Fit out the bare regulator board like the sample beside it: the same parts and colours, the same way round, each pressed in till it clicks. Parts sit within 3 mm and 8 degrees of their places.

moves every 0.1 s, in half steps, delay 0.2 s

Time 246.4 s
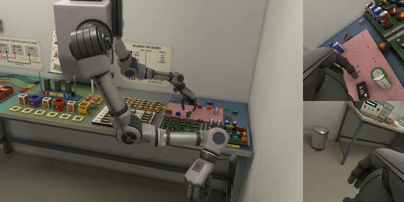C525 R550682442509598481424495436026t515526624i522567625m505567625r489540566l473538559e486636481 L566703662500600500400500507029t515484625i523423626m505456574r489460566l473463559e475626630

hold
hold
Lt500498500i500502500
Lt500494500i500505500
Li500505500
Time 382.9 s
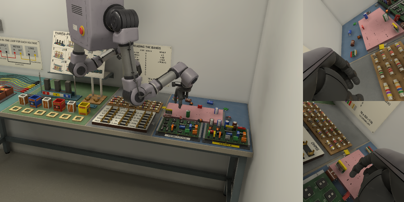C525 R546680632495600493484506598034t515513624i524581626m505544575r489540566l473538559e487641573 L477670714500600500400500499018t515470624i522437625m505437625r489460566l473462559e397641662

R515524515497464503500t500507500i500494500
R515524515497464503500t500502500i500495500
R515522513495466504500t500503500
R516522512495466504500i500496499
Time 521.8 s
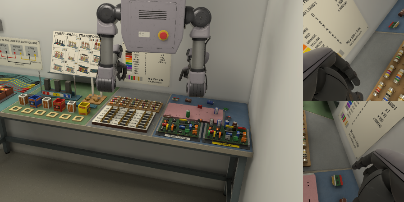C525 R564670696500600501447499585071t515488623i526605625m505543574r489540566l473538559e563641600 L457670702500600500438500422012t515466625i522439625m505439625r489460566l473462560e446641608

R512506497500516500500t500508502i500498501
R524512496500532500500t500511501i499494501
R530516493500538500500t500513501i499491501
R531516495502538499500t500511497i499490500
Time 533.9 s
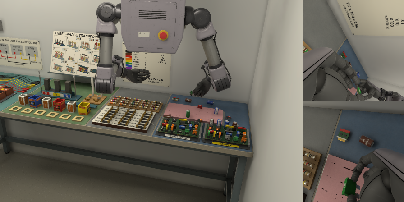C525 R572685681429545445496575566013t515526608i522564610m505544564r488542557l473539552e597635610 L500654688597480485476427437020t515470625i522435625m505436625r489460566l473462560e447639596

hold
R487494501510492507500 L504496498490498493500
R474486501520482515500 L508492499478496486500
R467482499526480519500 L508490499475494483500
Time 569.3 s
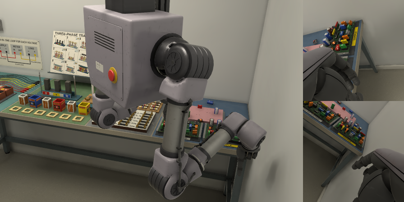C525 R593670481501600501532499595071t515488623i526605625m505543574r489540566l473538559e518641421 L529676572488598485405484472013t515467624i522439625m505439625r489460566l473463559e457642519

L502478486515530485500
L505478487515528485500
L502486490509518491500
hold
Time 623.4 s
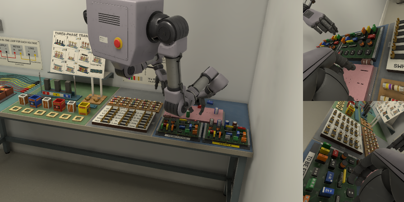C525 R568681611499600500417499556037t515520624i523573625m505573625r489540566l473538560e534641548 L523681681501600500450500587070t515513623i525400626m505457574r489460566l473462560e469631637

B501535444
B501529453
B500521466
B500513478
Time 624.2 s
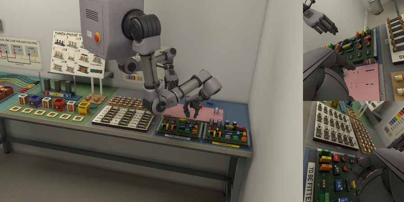C525 R561681603499600500433499575037t515520624i523573625m505573625r489540566l473538560e510641551 L534681682501600500473500596070t515513623i525400626m505457574r489460566l473462560e471631654

hold
hold
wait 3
L507510515503484497500t500492502i500499500
L514518531507470492500t501489502i500503500
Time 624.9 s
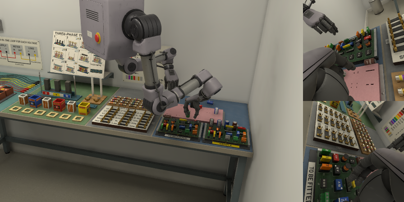C525 R561681603499600500433499574037t515520624i523573625m505573625r489540566l473538560e510641550 L534681682501600500472500596070t515513623i525400626m505457574r489460566l473462560e471631654

L515522537508466490500t500487501i499506499
L515522537508464490500t500488500i499509499
L515522537510464489500t500490500i499509500
L515522537510464489500t500495500i499510500
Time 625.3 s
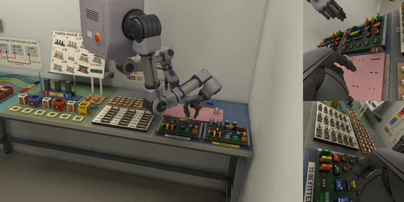C525 R561681603499600500433499574037t515520624i523573625m505573625r489540566l473538560e510641551 L537685687505600504456499590057t515502625i525404626m505457574r489460566l473462560e468632655

L516522537510462489500t500495500i500506500
L516522537508464490500t500496500i500504500
L516522535508464490500i500504500
L516522537510464489500t501483498i499518498m500500498r500500498l500500498
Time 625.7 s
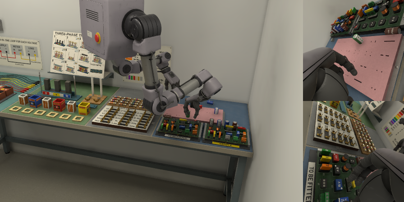C525 R561681603499600500433499575037t515520624i523573625m505573625r489540566l473538560e510641551 L541690696511598514431497572041t515492625i524415626m505457574r489460566l473462560e464634655

L516522537510464489500t499500500i500502500m500499500r500501500l500501500
L516522535510464489500t499502500m500500501
L518522536510464489500m500500501r500500501l500500501
L518524536508464490500t500503500
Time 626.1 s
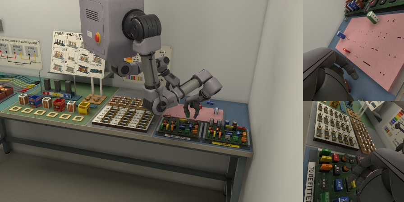C525 R561681603499600500433499575037t515520624i523573625m505573625r489540566l473538560e510641551 L545694705513596523414499551029t515484624i523424625m505456574r489460565l473463559e462635654

L518522536508464490500i500499500
L516520535510466489500
L511512519508478494500
hold
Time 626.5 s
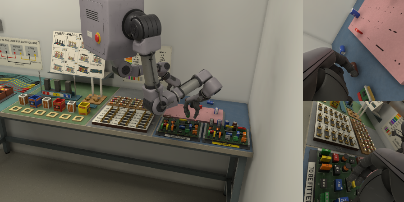C525 R561681603499600500433499575037t515520624i523573625m505573625r489540566l473538560e510641551 L548699713513594533404504527037t515489624i524419626m505456574r489460566l473463560e463635653

L502500499
L498502501500500500500
hold
L500500500
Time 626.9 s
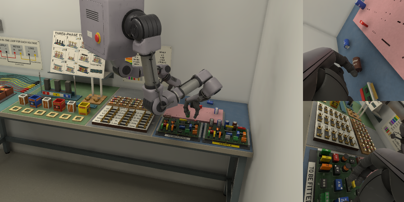C525 R561681603499600500433499574037t515520624i523573625m505573625r489540566l473538560e510641551 L549700714512593536402505520037t515489624i524419626m505456574r489460566l473463560e464635651

hold
hold
L499500498
hold
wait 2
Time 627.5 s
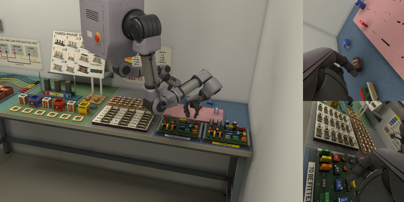C525 R561681603499600500433499574037t515520624i523573625m505573625r489540566l473538560e510641551 L549700714512593536402505520037t515489624i524419626m505456574r489460566l473463560e464635651

L499524498502500499500
L498546496
L499546498502500499500
L502530504
L502514504
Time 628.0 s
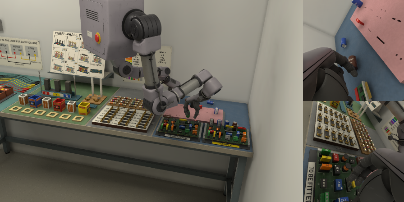C525 R561681603499600500433499575037t515520624i523573625m505573625r489540566l473538560e510641551 L549705714513592536402505520037t515489624i524419626m505456574r489460566l473463560e464635652

hold
hold
Lt501497500i500503500
Lt501495500i500505500
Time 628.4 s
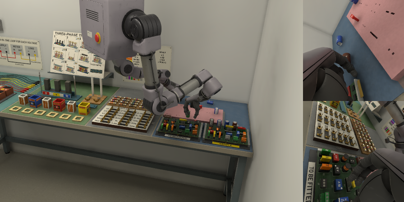C525 R561681603499600500433499575037t515520624i523573625m505573625r489540566l473538560e510641551 L549709714513592537402506521037t514489624i524419626m505456574r489460566l473463560e466634653

hold
Lt500496500i499505500
Lt500496500i499505500
Li499505500
Lt500496500i499506500
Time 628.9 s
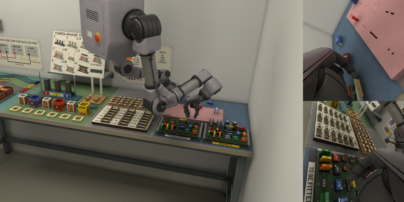C525 R561681603499600500433499574037t515520624i523573625m505573625r489540566l473538560e510641551 L549709714513592537402505521031t515485624i523424626m505456574r489460566l473463560e466634653

Lt500496500i499506500
Lt500499500i500503500
Lt501496499i500505498m500500499l500500499
Lt501490498i499510497m500500497r500500497l500500498
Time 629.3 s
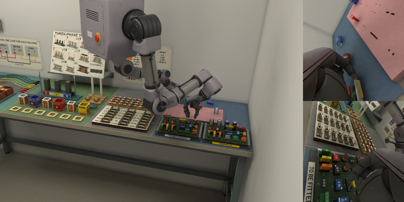C525 R561681603499600500433499575037t515520624i523573625m505573625r489540566l473538560e510641551 L549709714513592537402506521025t515482625i523428626m505456574r489460566l473463560e466634653

Lt501486498i499513497l500500497
Lt501491499i499508499m500500497r500500497
Lt501495499i499505499m500500497r500500497l500500498
Lm500500497l500500498
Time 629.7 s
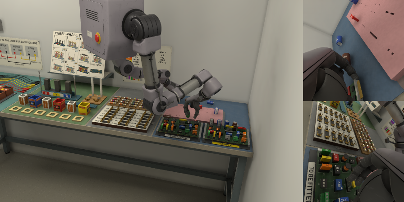C525 R561681603499600500433499574037t515520624i523573625m505573625r489540566l473538560e510641551 L549709714513592537402506521024t514481624i523430625m505456572r489460564l473462558e466634653

Lm500500497r500500497l500500498
Lt502494500m500500497r500499498l500499498
Rt500503500i500496500m500497500 L500488500
Rt500504500i500495500m500496500 L499468498r500499499
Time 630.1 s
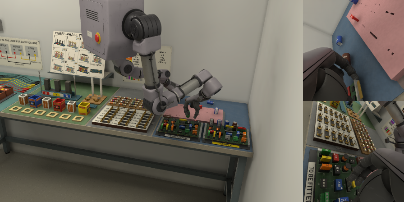C525 R561681603499600500433499575037t515520624i523573625m505573625r489540566l473538560e510641551 L549709714513592537402506521024t514482624i523430625m505456568r489460560l473462555e466634653

Rt500504500i500495500m500496500 L501442497
Rt500504500i500496500m500496500 L501414497
Rt500504500 L503414492495498498500l500499499
Ri500498500m500499500 L505440478483496497500t500492499i499507499m500499499r500499499
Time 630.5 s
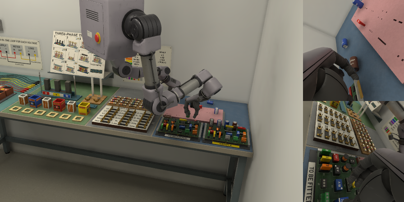C525 R561681603499600500433499574029t515524624i522568625m505569625r489540566l473538560e510641551 L549700714513592537402506521024t515482625i523429625m505456566r488459559l473462554e464635651

Rt501513497i499493498m500494498r500501498l500500498 L510472465472494495500t500491498i499508498m500499498r500499498l500499498
Rt500501500i500501500m500499500r500500501l500499500 L513492457465492491500t500492499i499507499m500499498
Ri500502500r500500501 L514500454463490490500t501495499i499505499m500500499
Rl500500501 L513502455464490492500r500500501l500500501
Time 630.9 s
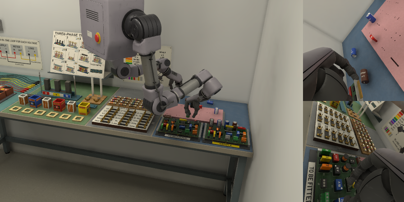C525 R561681603499600500433499575015t515533623i522562625m505564624r489540565l473538559e510641550 L551689707515596523402511516024t514481624i523429625m505455565r488458557l472460552e462636648

Rm500501501 L514498452462492493500m500501501
L514496452462492493500
L513494455462492493500
L513492455462492493500
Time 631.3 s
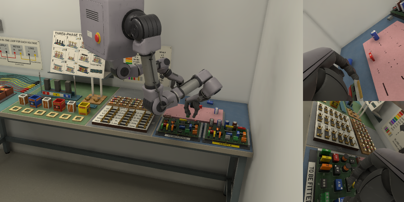C525 R561681603499600500433499574022t515528624i522566625m505566625r489540566l473538560e510641551 L554689696519598498402519505024t514482624i523429626m505456565r488458558l472460553e461637648

L511488456463492495500
L511486456461492496500
L511486456461494496500
L512484458461494496500
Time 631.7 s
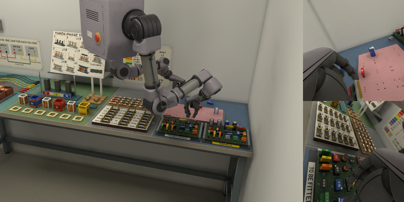C525 R561681603499600500433499574023t515528624i522566625m505566625r489540566l473538560e510641551 L556687686524593472403523492024t514482624i523429626m505456565r488458558l472460553e461637647

L511482460463494497500
L510480458462494497500
R502494505506502504500 L509478461462494497500
R505480515519504513500 L510478463462496497500
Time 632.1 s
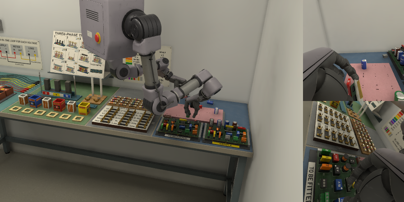C525 R561681603499600500433499574023t515528624i522566625m505566625r489540566l473538560e510641551 L559683675528581448404521481024t514482624i523429626m505456565r488458558l472460553e460637647

R508472523530506517500 L510476463460496498500
R509470525533508520500 L509474465462496497500
R506472524531508521500 L506474469462496497500
R506470524531508521500 L507474471462498497500
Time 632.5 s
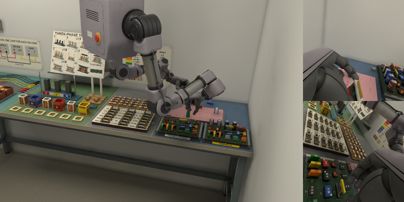C525 R562678606492599512436486575023t515528624i522566625m505566625r489540566l473538560e515641545 L561678667531565430405516473024t514482624i523429626m505456565r488458558l472460553e460637646

R508470527534508522500 L507472473460498498500
R507472525533506520500 L506470473461498500500
R507474525533506520500 L505472476462498499500
R505472526531508521500 L505472476462500497500
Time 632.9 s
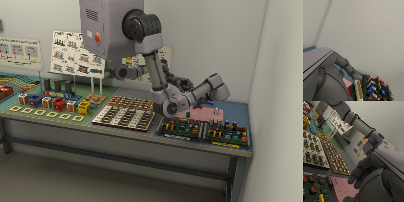C525 R563670613477590538445456571023t515528624i522566625m505566625r489540566l473538560e522639537 L562670659533539414406507467024t514482624i523429626m505456565r488458558l472460553e459638646

R507472525531508521500 L504470479462500497500
R505474526533508520500 L503468483461500500500
R505476526532508518500 L502470486461502500500
R505474526531508519500 L501470487462504499500
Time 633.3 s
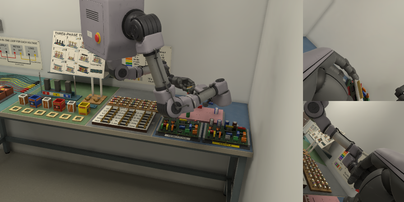C525 R564664620467574559457433560023t515528624i522566625m505566625r489540566l473538560e526637535 L563663654534513407406498466024t514482624i523429626m505456565r488458558l472460553e459638646

R505474526531506521500 L500470489462502499500
R505474526531506521500 L500470491462502497500
R503476527531508521500 L499470494460504498500
R504476529531508519500 L498470496462506497500
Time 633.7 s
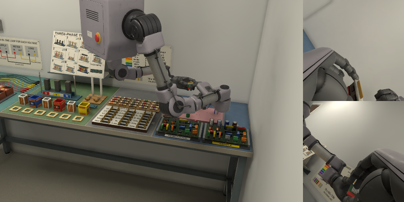C525 R565657626461552576471415544023t515528624i522566625m505566625r489540566l473538560e528636536 L563655651532486406406489469024t514482624i523429626m505456565r488458558l472460553e459638646

R504474529533508520500 L496470500462506497500
R504474529533506520500 L496472502462506497500
R504476529531506519500 L495472504462506499500t502495500m500500501r500501501
R504476529531508519500 L495472504462506497500
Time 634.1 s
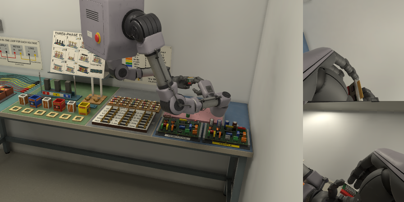C525 R566651632460526588487404523023t515528624i522566625m505566625r489540566l473538560e529636541 L563647651528459413404482477024t514482624i523429626m505456565r488458558l472460553e459638647

R502476530531508519500 L493474508463508497500
R502476530531506521500 L492476510463508497500
R503474531531506521500 L493476514463508495500
R502474530531506521500 L491478515463510495500
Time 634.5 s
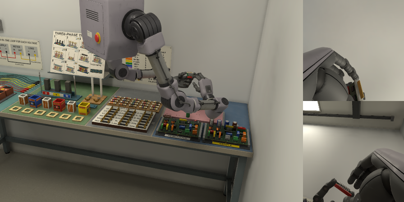C525 R567644639463500593502400500023t515528624i522566625m505566625r489540566l473538560e531635550 L561641653523436427403478488025t515482625i523429626m505456566r488459559l472460553e459638647

R502482523524506515500 L492482512470508496500
R501492513
hold
R499500498500500500500 L501500497
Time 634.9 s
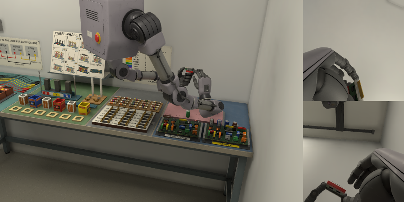C525 R568639644469477592514403480023t515528624i522566625m505566625r489540566l473538560e533633560 L559636656518420443402479498025t515482625i523429626m505456566r488459559l472460553e460637648

hold
R489494505505502502500
R468486512511504506500
R459484521514506507500 L498500501
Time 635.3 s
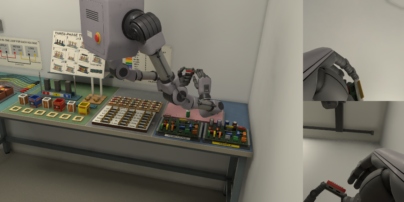C525 R568639644469476592514403480023t515528624i522566625m505566625r489540566l473538560e533633561 L559636656518420443402479499025t515482625i523429626m505456566r488459559l472460553e460637648

R467484524511504506500
R483486521507502501500
R490490517
R495494513 Lt500494499
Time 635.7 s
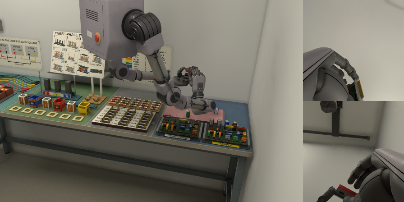C525 R561635649473467591517406471023t515528624i522566625m505566625r489540566l473538560e526635563 L559636656518420443402479498025t515482625i523429626m505456566r488459559l472460553e460637648

R498498505501500502500
hold
R500500500500500500500
Rt500503500i500497500m500496500
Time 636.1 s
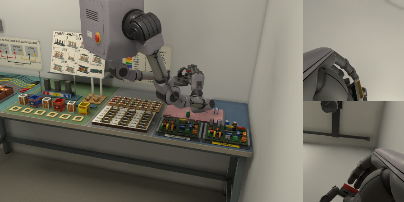C525 R560634651473466590517406470023t515528624i522566625m505566625r489540566l473538560e525635565 L559636656518420443402479498024t515482624i523429626m505456566r488459559l472460553e460637648

Rt500505500i500496500m500495500
Ri500496500m500494500
Rt500504500i500496500m500494500
Rt500504500i500496500m500494500
Ri500496500m500494499
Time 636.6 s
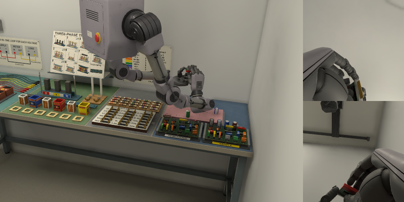C525 R560634651473466590517406470016t515531624i522563625m505562626r489540566l473538560e525635565 L559636656518420443402479498024t515482624i523429626m505456566r488459559l472460553e460637648

Rt500499500i500496500m500499499
Ri500496500
Ri500495500
Ri500495500
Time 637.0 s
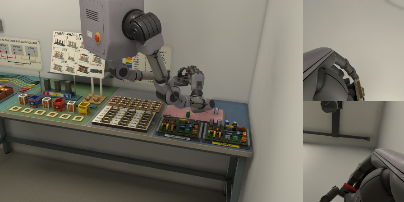C525 R560634651473466590517406470008t515534625i521558625m505556626r489540566l473538560e525635565 L559636656518420443402479498024t515482624i523429626m505456566r488459559l472460553e460637648

Rt501508498i500497499m500497499
Rt503525491i499490495m500489495r500500498l500500498
Rt505539481i499482491m500483491r500500497
Rt506540477i498479489m500481489r500500497l500500497
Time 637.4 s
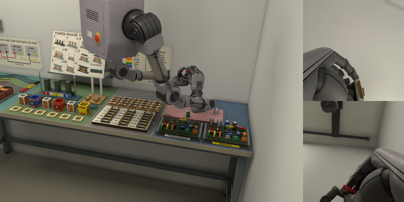C525 R560634651473466590517406470008t515532624i521555626m505557625r489540566l473538560e525635565 L559636656518420443402479498024t515482624i523429626m505456566r488459559l472460553e460637648

Rt506540478i498477489m500480489r500500497
Rm500480488r500500497l500500498
Ri498477488r500500497l500500498
Rt507539478r500500497l500500498
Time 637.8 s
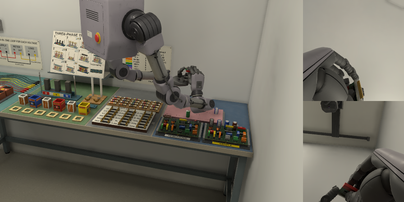C525 R560634651473466590517406470003t514537623i521555625m505555625r489540563l473538557e525635565 L559636656518420443402479498024t514481624i523429626m505456566r488459559l472460553e460637648

hold
Rr500501497l500501498
hold
hold
R501500502r500501499l500501498
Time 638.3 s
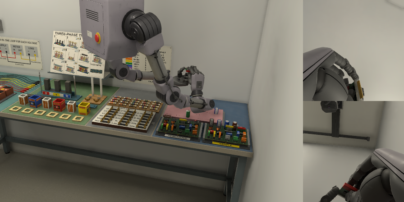C525 R560634651473466590517406470003t514537624i521555625m505555625r488541558l473538554e525635565 L559636656518420443402479498024t514481624i523429626m505456566r488459559l472460553e460637648

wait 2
Rr500501499l500501499
Lt501496499i499504499
Lt500499500i500501500
Lt500501500i500499500
hold
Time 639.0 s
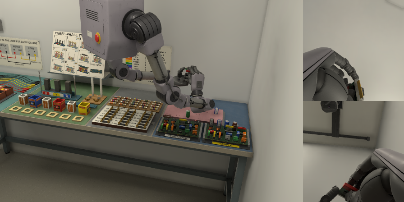C525 R560634651473466590517406470003t514537624i521555625m505555625r488542556l472540551e526635565 L559636656518420443402479498024t514481624i523429626m505456566r488459559l472460553e460637648

Lt500501500i500499500
Lt500501500i500499500
Lt500503500i500497500
Lt501506500i501493500m500500502r500501502l500501502
Lt501504500m500500505r500501504l500501504
Lm500500506r500501505l500501504
Lm500500505r500500504l500501504
Lm500500503r500500503
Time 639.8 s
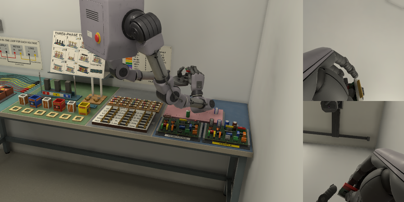C525 R560634651473466590517406470003t514537624i521555625m505555625r488543555l472540551e526634565 L559636656518420443402479498034t515487624i523421626m505456568r489459561l473461555e460637648

L498504501m500500502
L493516510l500500501
L482532514504502500500
L455540498516502502500
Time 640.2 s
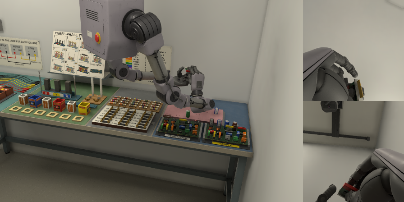C525 R560634651473466590517406470003t514537624i521555625m505555625r488543555l472540551e526634565 L559636656518420443402479499035t515487624i523420626m505456574r489460565l473462559e460637648

L438540479525502502500
L451528478518502501500
L483508492
L500498500502500499500
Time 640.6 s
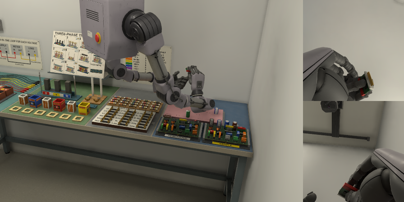C525 R560634651473466590517406470003t514537624i521555625m505555625r488543555l472540551e526634565 L551644655518426435402479498035t515487624i523420626m505456574r489460566l473462559e454638650

hold
L500502500
hold
hold
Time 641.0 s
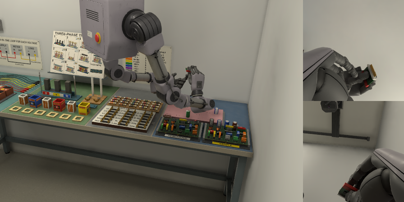C525 R560634651473466590517406470003t514537624i521555625m505555625r488543555l472540551e526634565 L549645654517428433402479497035t515487624i523420626m505456574r489460566l473462559e452639649

R502512490487502499500 L490504507515502500500
R504524480474502501500 L478508514530504500500
R503530477470502500500 L473510519537504499500
R504528480470504500500 L475508518537504499500
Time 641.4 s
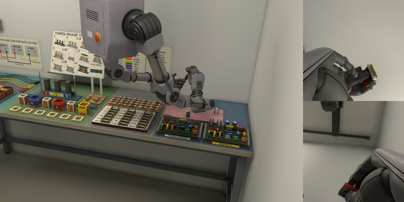C525 R560635651474470592516405473003t514537624i521555625m505555625r488543555l472540551e524635563 L548646655517431429402479497035t515487624i523420626m505456574r489460566l473462559e452639650

R506528480469504499500 L476508520538504501500
R506526480470504500500 L474508516538504501500
R506528480470504500500 L476508515537506499500
R504528480470504500500t508538479i498476488m500479487 L476508515539506498500
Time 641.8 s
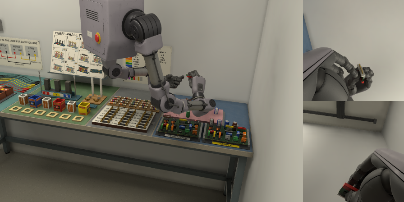C525 R561642646476492597516401496003t514537624i521555625m505555625r488543555l472540551e519639552 L542648658514453413402481494035t515487624i523420626m505456574r489460566l473462559e448638655

R504528480470502500500 L476508515539504498500
R505528482470502500500 L473508514537504499500
R505528482469502499500 L474508516537504499500
R505526482471504498500 L476508515538504501500
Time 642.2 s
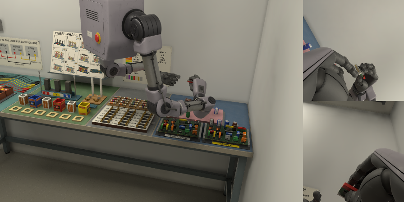C525 R562649642478514597517403518003t515536624i521555625m505554625r488543555l472540551e514641543 L537651661511479403402484493035t515487624i523420626m505456574r489460566l473462559e444638659

R505526482469504499500 L475508513538504501500
R505528482470504500500 L474508511537504499500
R505528482470504500500 L477508512537506499500
R505528482469502499500 L477508512537506499500
